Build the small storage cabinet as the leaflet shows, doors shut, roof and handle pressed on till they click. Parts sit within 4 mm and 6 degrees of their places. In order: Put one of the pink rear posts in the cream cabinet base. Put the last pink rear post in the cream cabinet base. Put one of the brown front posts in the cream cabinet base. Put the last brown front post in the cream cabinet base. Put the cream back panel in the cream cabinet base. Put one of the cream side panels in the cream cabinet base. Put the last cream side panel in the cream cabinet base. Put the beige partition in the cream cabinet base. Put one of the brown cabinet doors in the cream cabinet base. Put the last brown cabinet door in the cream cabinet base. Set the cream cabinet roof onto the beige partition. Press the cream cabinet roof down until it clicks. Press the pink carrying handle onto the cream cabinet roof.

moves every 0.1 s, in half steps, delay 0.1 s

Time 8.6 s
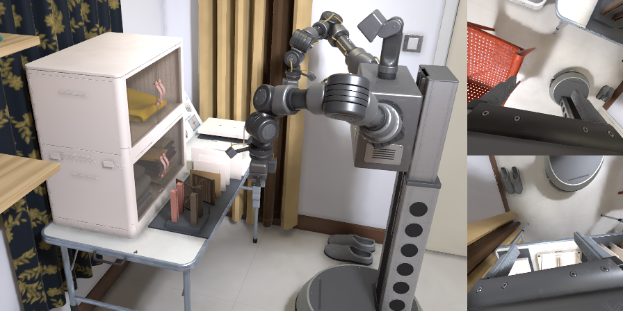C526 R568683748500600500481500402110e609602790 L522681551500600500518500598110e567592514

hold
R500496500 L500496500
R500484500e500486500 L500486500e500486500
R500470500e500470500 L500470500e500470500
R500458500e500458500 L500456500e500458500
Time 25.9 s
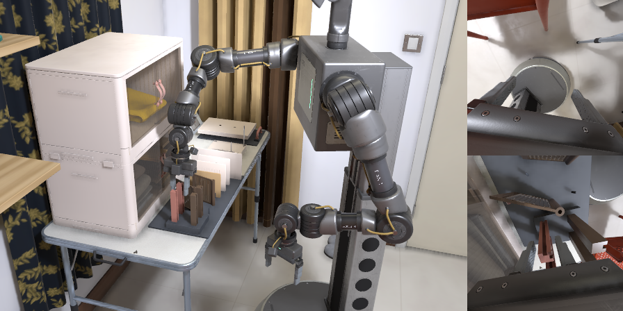C526 R455724624496599486596500471039e477617678 L544758556500600501430499572110e619692536

hold
hold
hold
hold
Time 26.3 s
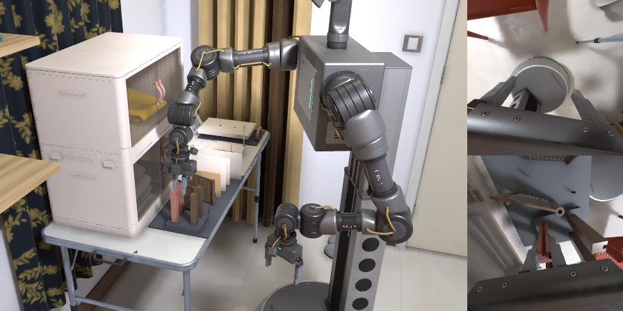C526 R455724624496599486596500471020e477617678 L544758556500600501430499572110e619692536

R500494500
R500474500
R500448500
R500426502
R503412508e500432520 Le500500498
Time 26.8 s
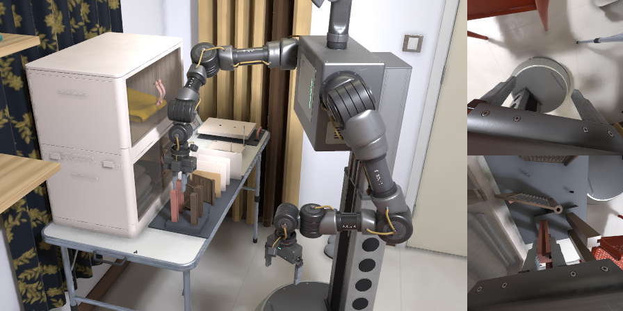C526 R455719624496599486596500471019e477613680 L544758556500600501430499572110e619692536

R505404515e503424528
R509402527e507426541
R514412546e514430556
R520426564
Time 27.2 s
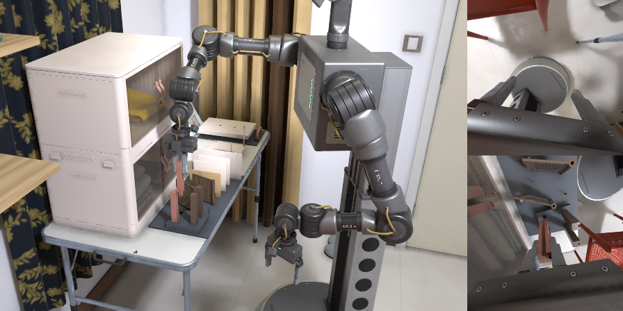C526 R456700627495599486596500471019e477598686 L544758556500600501430499572110e618692536

R525446583
R529464596
R531482604
R531492606e542486598
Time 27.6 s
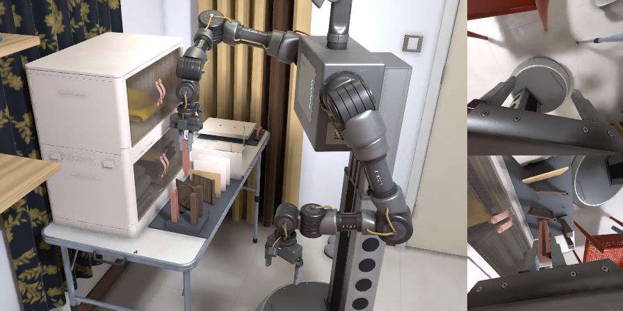C526 R461688643495599486596500471019e482589704 L544758556500600501430499572110e619693536

R534498608e548490597
R533500606e551498590
R532500608e560514599 L500500500
R532500610e569524601
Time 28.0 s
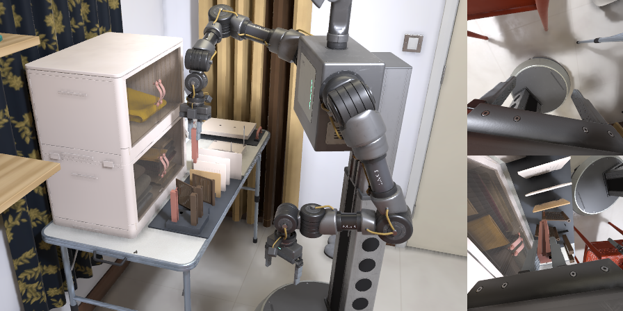C526 R467687666496599486596500471019e492587724 L544758556500600501430499572110e619692536

R532502610500502500500
R528502609
R525504607e579526575
R522504610e581528569
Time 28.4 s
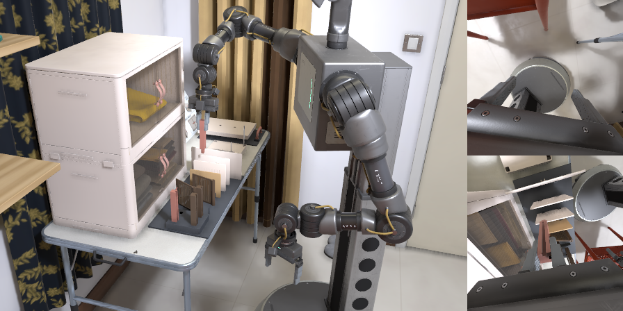C526 R473687689495599486595500470019e507591744 L544758556500600501430499572110e618692536

R518506611
R510508610502502500500
R494516605
R479524597
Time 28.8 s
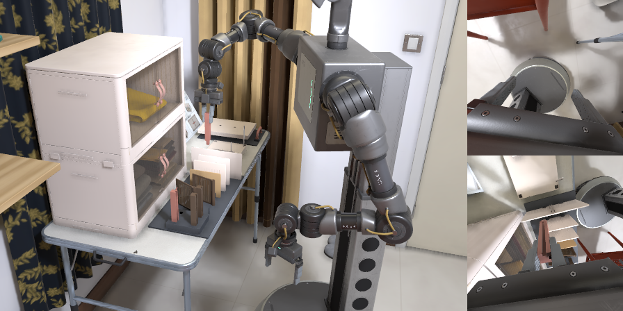C526 R477688712495599486595500470019e523597757 L544758556500600501430499572110e618692536

R464540580
R454554561
R457570542
R464578527
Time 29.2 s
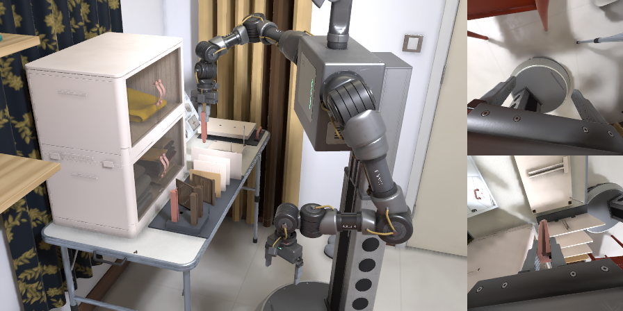C526 R470696729496599486595500469019e525601758 L544758556500600501430499572110e618692536

R476580514
R485574507
R492558501
R496542499
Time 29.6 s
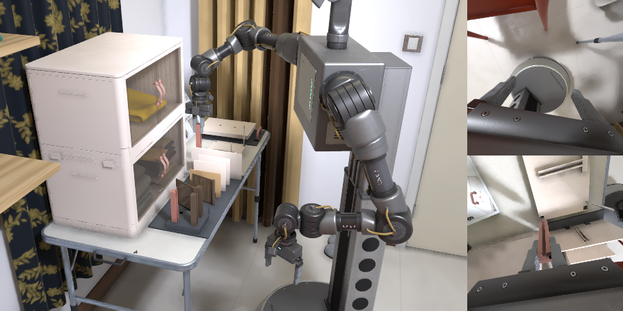C526 R465712733496599486595500469019e518608754 L544758556500600501430499572110e618692536

R500524498500500500500
R500512500
hold
hold
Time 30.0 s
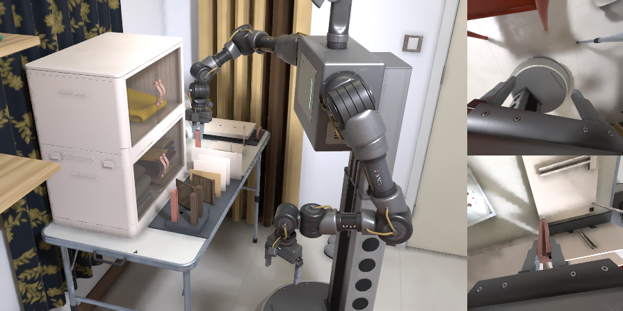C526 R464718733496599486595500469019e516612753 L544758556500600501430499572110e618692536

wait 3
R500502498
R497506496502500500500
R497510496
R498510498
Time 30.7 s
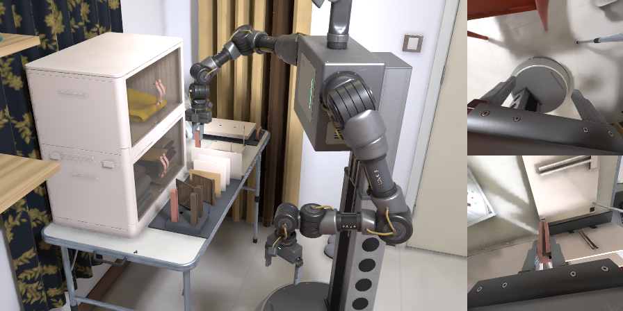C526 R464719733496599487595500469019e515612752 L544758556500600501430499572110e618692536

R500510500
R502510500
R502512500
R500510500
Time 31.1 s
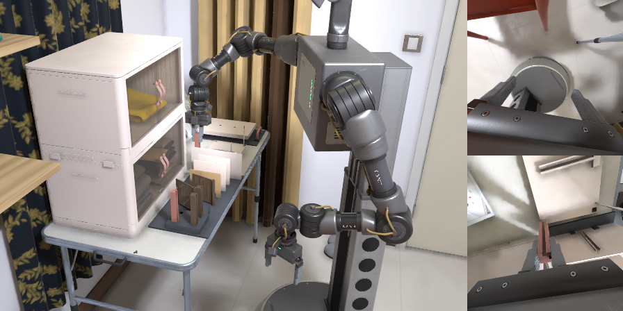C526 R464721733496599487595500469019e514613751 L544758556500600501430499572110e618692536

R500510500
R500510500
R500512500
R500510500
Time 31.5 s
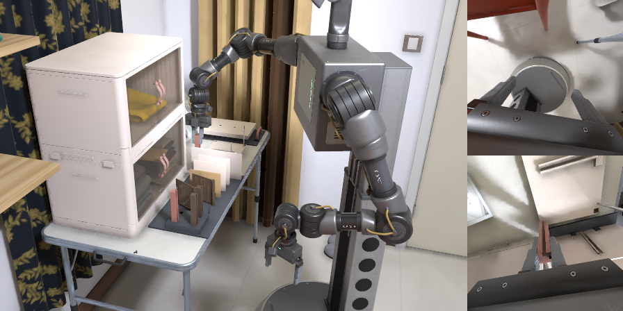C526 R464724733496599487595500469019e514615751 L544758556500600501430499572110e618692536

R500510500
R500510500
hold
hold
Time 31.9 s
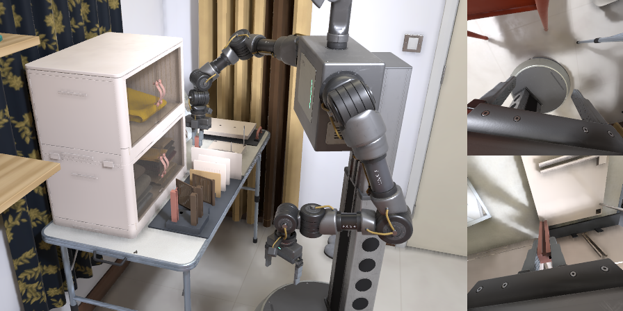C526 R464726733496599487595500469019e513616750 L544758556500600501430499572110e618692536

hold
R500500500
hold
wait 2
R500500500500500500514
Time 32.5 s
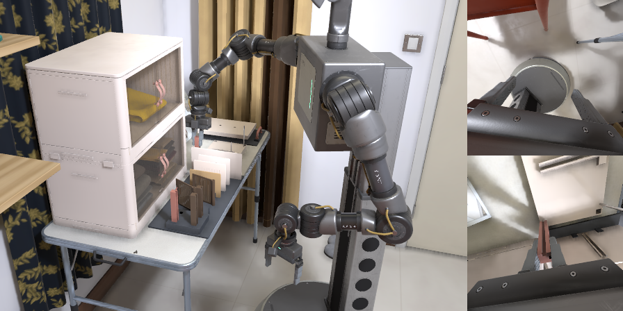C526 R464726733496599487595500469019e513616750 L544758556500600501430499572110e618692536

hold
hold
hold
hold
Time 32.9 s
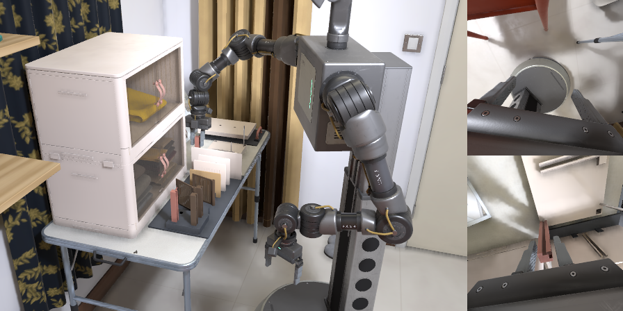C526 R464726733496599487595500469033e513616750 L544758556500600501430499572110e618692536

R500482500
R502458500
R504434497
R505420495
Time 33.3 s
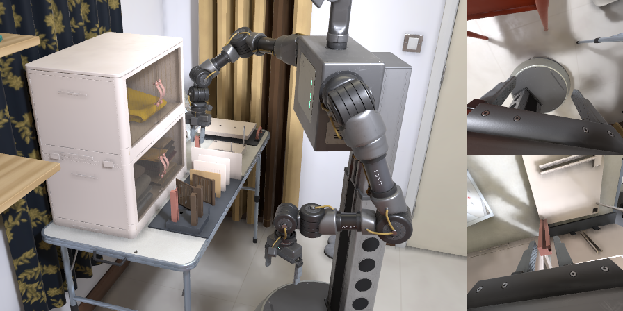C526 R464720733496599487595500469033e514614751 L544758556500600501430499572110e618692536

R514412487
R527418479
R538430461502500500500e532464519
R546448441
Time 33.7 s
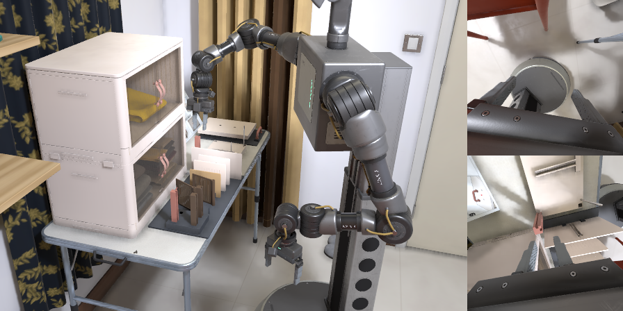C526 R468703730495599487595500469033e521606756 L544758556500600501430499572110e618692536

R543468421504500497500
R530480407504500497503
R512488396504500497500
R497492393e430490450
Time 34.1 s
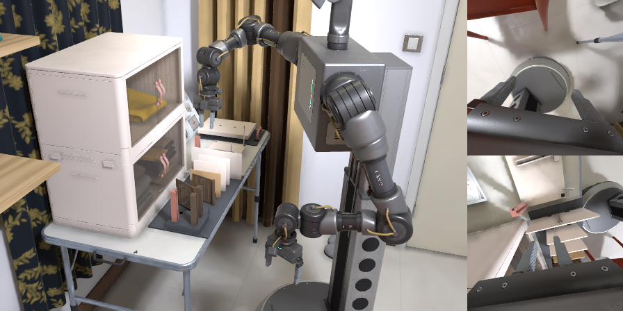C526 R475696713496599490595501469036e521602756 L544758556500600501430499572110e619693536

R488496390502498498500e420490437
R482496389504498497500e416492430
R479498392e419494421
R472498391502500500500e421492413
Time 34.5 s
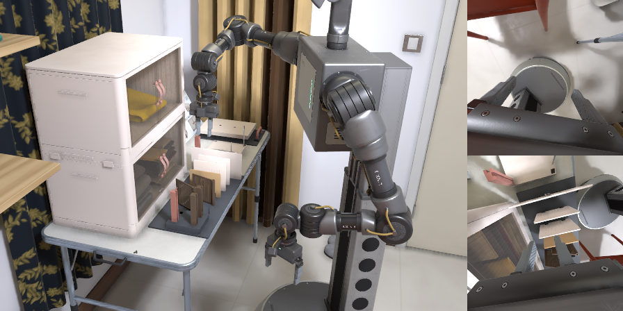C526 R473695690498600493595500470036e506600744 L544758556500600501430499572110e618693536

R470498392502500500500
R470498392502500500500
R471500393502500500500
R471500393502500500500
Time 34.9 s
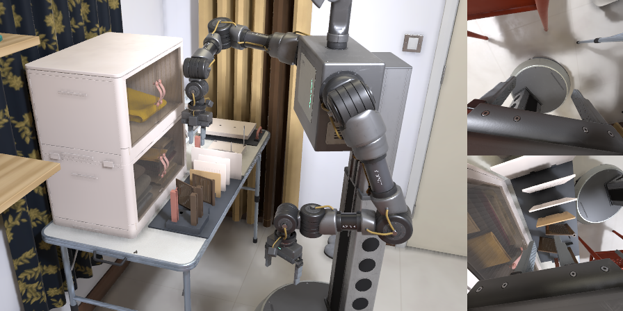C526 R467695668498600494595500470036e490599725 L544758556500600501430499572110e618692536

R469500394504498497500e452498391
R466498392e459496385
R466498392502500500500
R469500394502500500500
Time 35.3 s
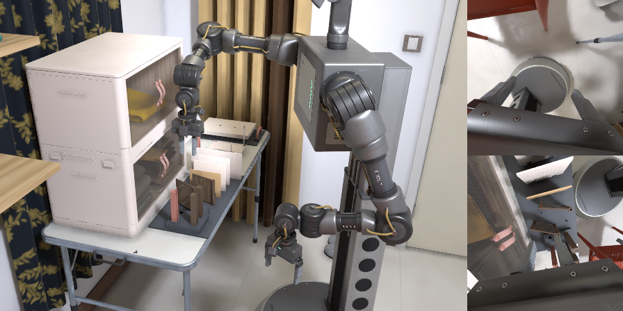C526 R461695645500600497595499470036e480600702 L544758556500600501430499572110e618693536

R469502396504500499500
R469504396
R471512406
R475522415502498502500
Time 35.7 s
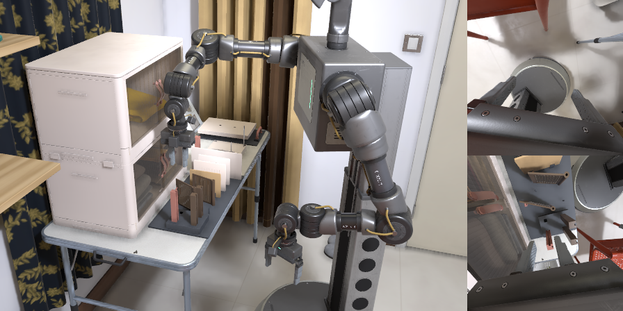C526 R454696623500600499595499470036e476602678 L544758556500600501430499572110e618693536

R481536440
R489548461e506530444
R493548485
R497540496500500500500
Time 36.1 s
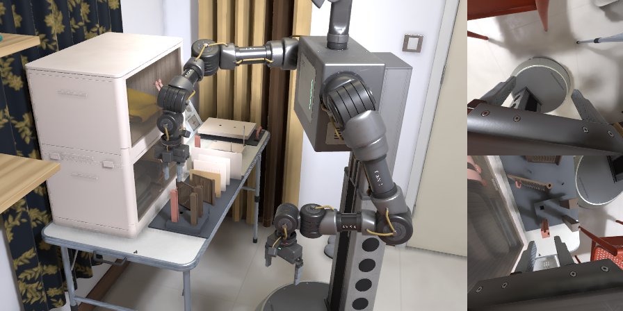C526 R451704612500600500596500471036e477607661 L544758556500600501430499572110e618693536

R498526500
R500514500
R500504500
hold
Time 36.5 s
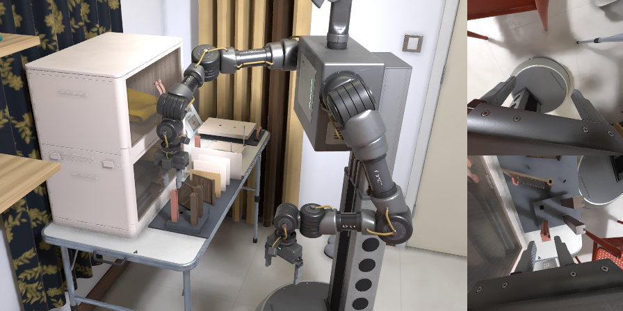C526 R451709612500600500596500471036e478612659 L544758556500600501430499572110e618692536

hold
hold
R500512500
R500524502
R502530502
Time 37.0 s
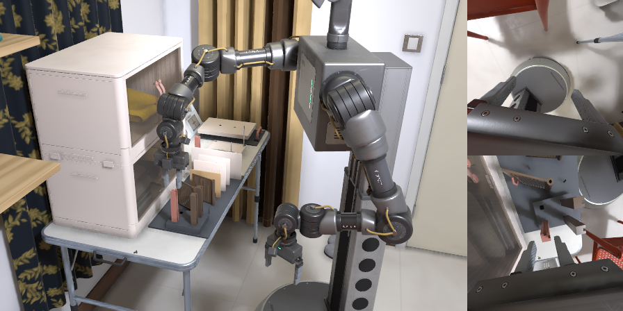C526 R451710612500600500596500471036e478612659 L544758556500600501430499572110e618692536

R502530502
R500532500
R500532500
R502532500
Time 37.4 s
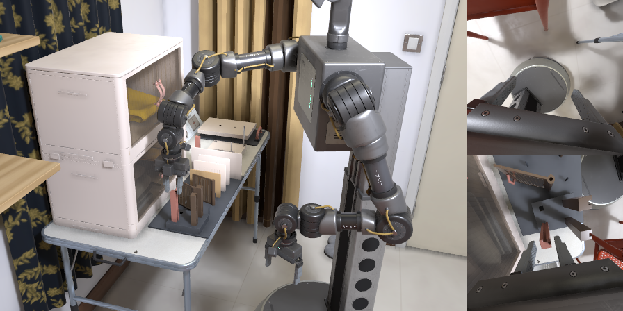C526 R451716612500600500596500471036e479617658 L544758556500600501430499572110e618692536

R502530500
R500526502
R500520502
hold
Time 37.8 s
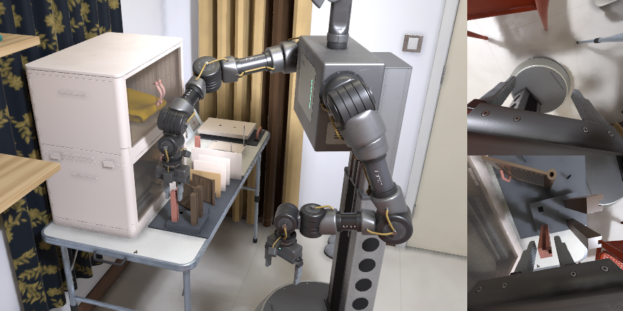C526 R451722612500600500596500471036e480622656 L544758556500600501430499572110e618692536

hold
hold
R500500500500500500464
hold
hold
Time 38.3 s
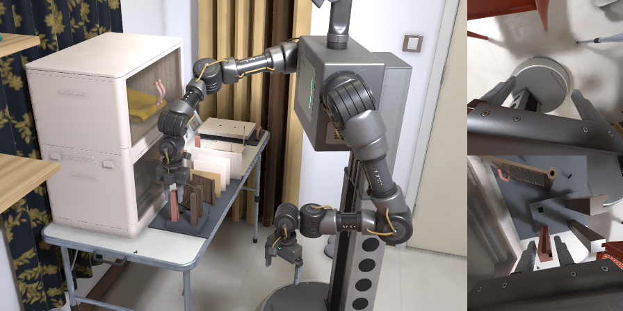C526 R451724612500600500596500471036e480623656 L544758556500600501430499572110e618692536

hold
hold
hold
R500486500
R500462500
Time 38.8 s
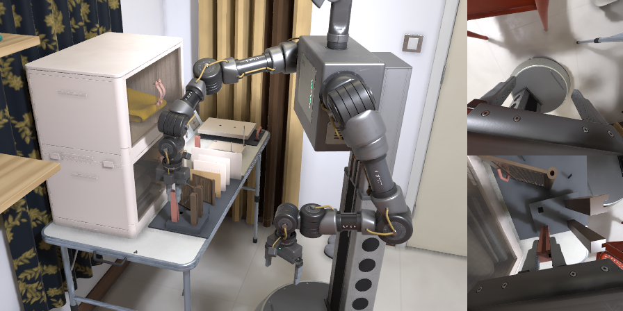C526 R451724612500600500596500471019e480623656 L544758556500600501430499572110e618692536

R500434502
R503418504e489438520
R504406509500502500500e491428528
R506404521500506500500e491428540
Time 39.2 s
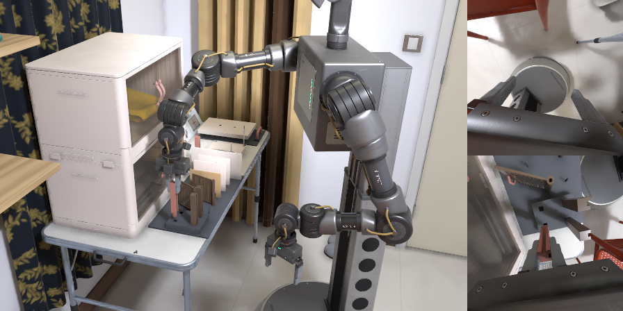C526 R451712612500600500596500471019e478614659 L544758556500600501430499572110e618692536

R511406537500510500500
R518418556500514498500
R522434575500520498500e501444587
R527456593500524498500e507450596
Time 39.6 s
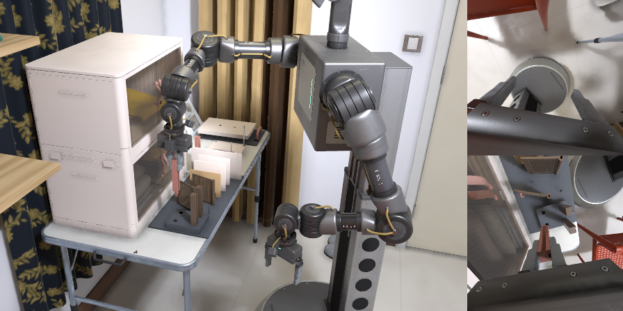C526 R454693619499600500594501465019e477600671 L544759556500600501430499572110e618692536

R531474602500526498500e512464603
R534488608500528498500e517484609
R534496608500528500500e522498610
R534500610502528500500e528500609
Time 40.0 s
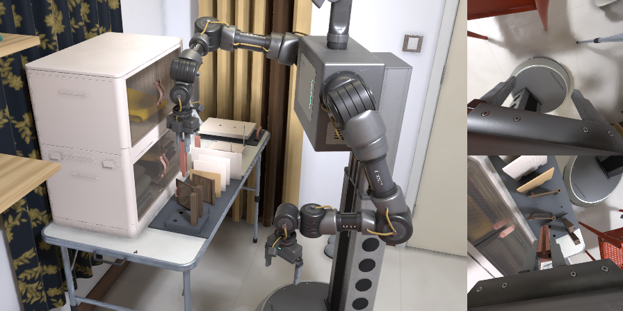C526 R459687640500600499585500448019e479593692 L544758556500600501430499572110e619693536

R532500610502528500500e535498603
R532500608500528498500e543498604
R532500610500528498500
R530502612500528500500
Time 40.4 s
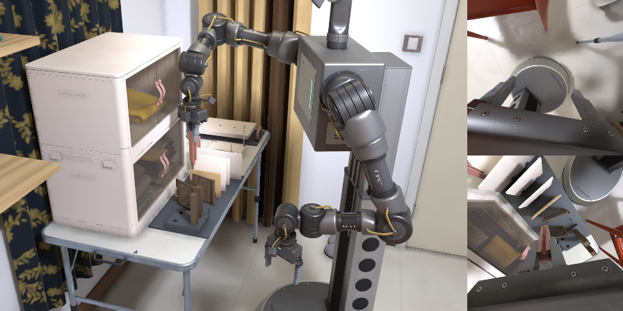C526 R466686662500600500573500432019e486593715 L544759556500600501430499572110e618693536

R528502613500530500500
R526504611500530500500
R524504610502528500500e567502581
R524504610502528500500
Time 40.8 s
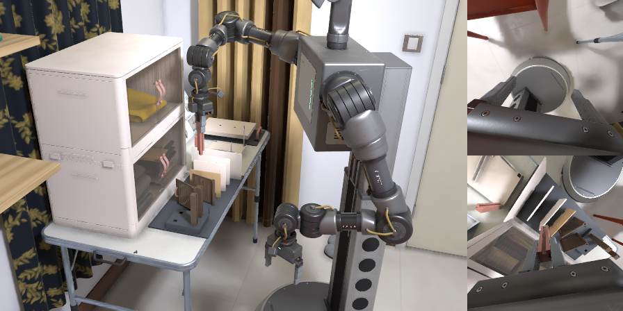C526 R472687686500600499557499418019e499595736 L544758556500600501430499572110e619693536

R522504610502528500500
R520506612500528500500
R518506613500528500500
R516506613500528500500
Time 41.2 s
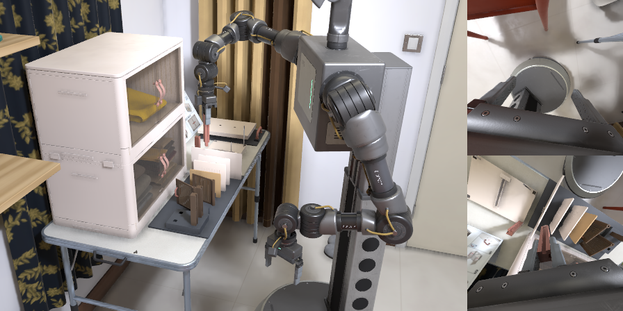C526 R476688709500600500539500408019e514597751 L544759556500600501430499572110e619693536

R514506611502528500500e566508541
R512506610502528500500
R512508612502528500500
R512510612500528500500
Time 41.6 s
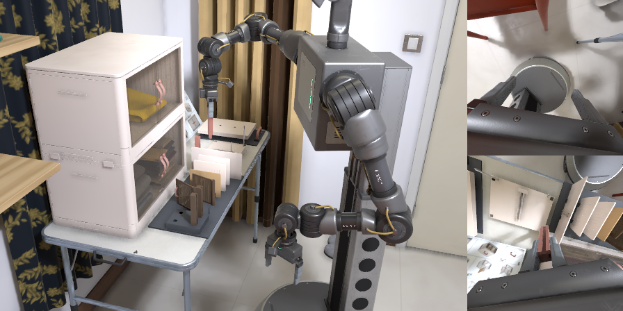C526 R479689733500600500520500402019e528599760 L544758556500600501430499572110e618692536

R510508614500528500500
R508508614502530500500
R508510610502528500500
R507514608502528500500
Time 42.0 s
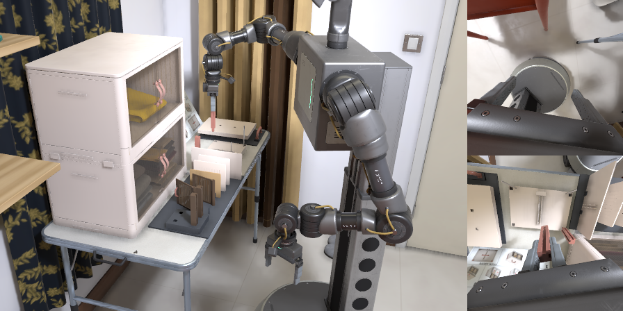C526 R481691757500600499499499400019e537603764 L544758556500600501430499572110e618692536

R509522606502526500500
R508534600502524500500
R505548586502522502500
R502562569502518502500
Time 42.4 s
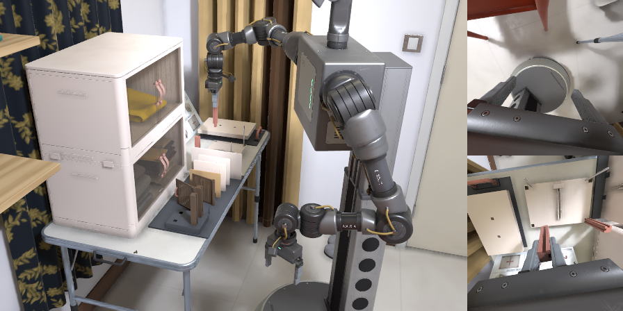C526 R483696779501600499480499402019e537605764 L544758556500600501430499572110e618692536

R501570549502512500500
R499572531500508500500
R499564516
R499550506
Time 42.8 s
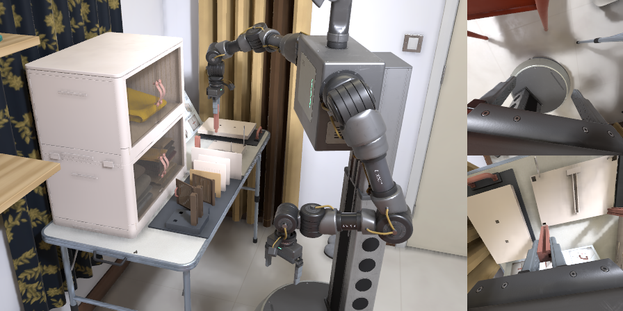C526 R483710790501600499470500405019e530612761 L544758556500600501430499572110e618692536

R500532502
R500518500
hold
hold
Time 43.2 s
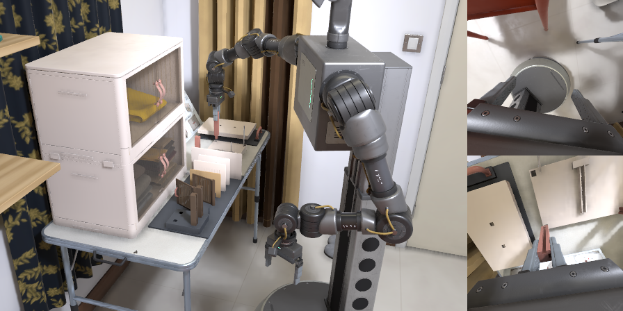C526 R483718791500600499469500405019e527617759 L544758556500600501430499572110e618692536

R500500498
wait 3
R498500500
R498504498
R497508496502502500500
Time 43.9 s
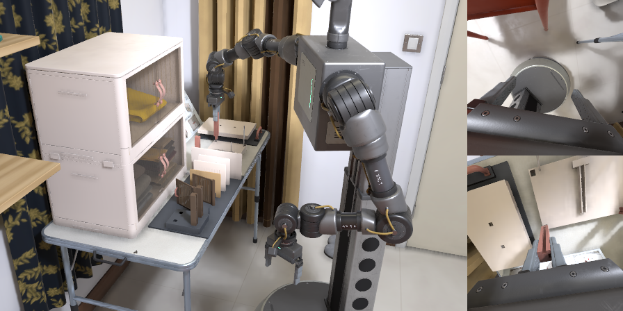C526 R483718791500600499469499405019e527617759 L544758556500600501430499572110e618692536

R498510498
R498510498
R498510500
R500510498
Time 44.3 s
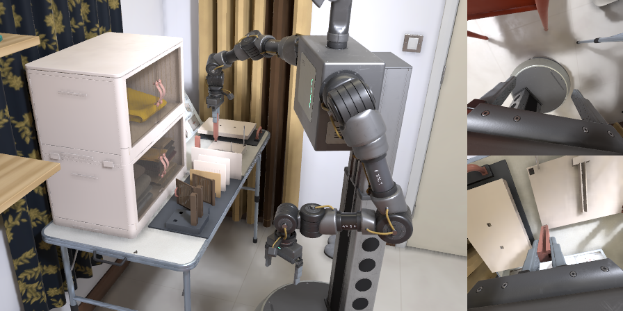C526 R483720791500600500469500405019e526619758 L544758556500600501430499572110e618692536

R500510500
R500508500
R500508500
R500510500
